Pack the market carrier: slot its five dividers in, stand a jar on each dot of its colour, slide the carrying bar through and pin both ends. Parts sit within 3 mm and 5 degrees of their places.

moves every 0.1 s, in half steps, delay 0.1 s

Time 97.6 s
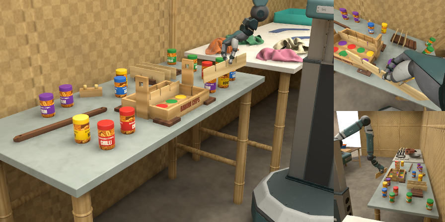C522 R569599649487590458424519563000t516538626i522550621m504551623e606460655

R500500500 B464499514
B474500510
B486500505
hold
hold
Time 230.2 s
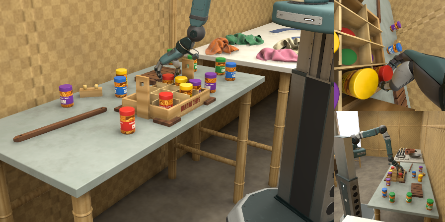C522 R500616648498594534400500494051t515513624i521580625m504579625e551480628

R500500500t500494500i500506500m500507500
Rt500497500i500503500m500505500
Rm500502500
R500496500
R500474500
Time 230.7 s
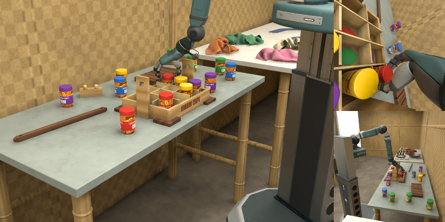C522 R500616648498594534400501494061t515509624i521585625m504585625e551480628

R499448502
R500426511500502500500
R497420527500506500500
R492438560498514499500
R489464591496520500500
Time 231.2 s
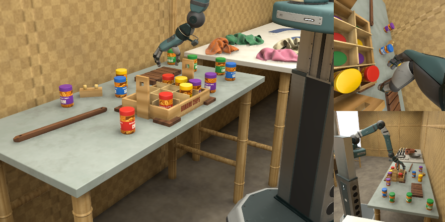C522 R500600652499594534400500497061t515509624i521585625m504585625e556468627

R489484608496524500500
R493494614496524500500
R499498615496524500500
R507498616496524500500
R513498617495526502500
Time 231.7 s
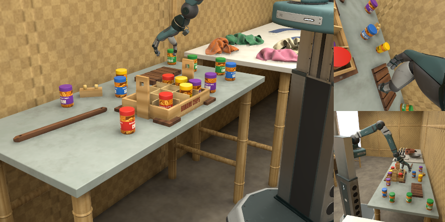C522 R498597684507596528402501521061t515509624i521585625m504585625e562470641

R519498614497526503500
R526500611497524503500
R534500610497524503500
R541498609497524503500
R546498607495524502500
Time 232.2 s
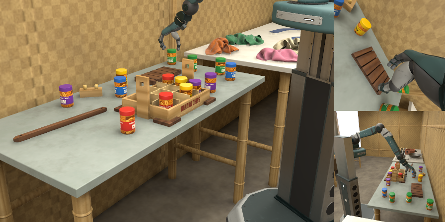C522 R506597713511597522410500543061t515509624i521585625m504585625e568477653

R554498603497524503500
R560498599497524503500
R566498595497524503500
R569500593497524503500
R572506587497524503500
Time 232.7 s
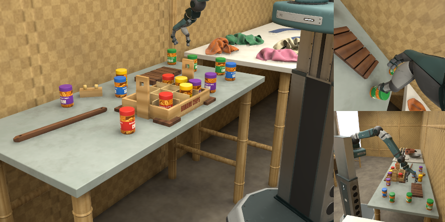C522 R521597738513598515422501562061t515509624i521585625m504585625e577483664

R569516577498522504500
R554536558499516502500
R534556536499510502500
R516560518
R506548507
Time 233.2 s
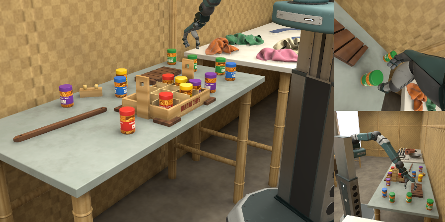C522 R533607751513599511431501572061t515509624i521585625m504585625e583496671

R502526501
R501508498
hold
hold
hold
R500516500
